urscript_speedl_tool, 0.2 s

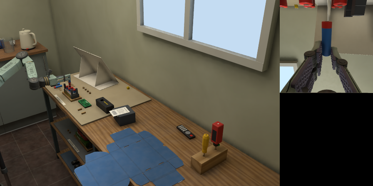R -569 816 1905, 82 6 57, -58 0 82, 17. Base. Camera 980, -1 45 89, 100 3 0

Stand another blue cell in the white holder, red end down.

speedl(in_tool([0.048, -0.020, -0.003, 0.00, -0.23, -0.01]), a=5)
rq_move(234)
set_base([0.000, 0.000, 0.00])
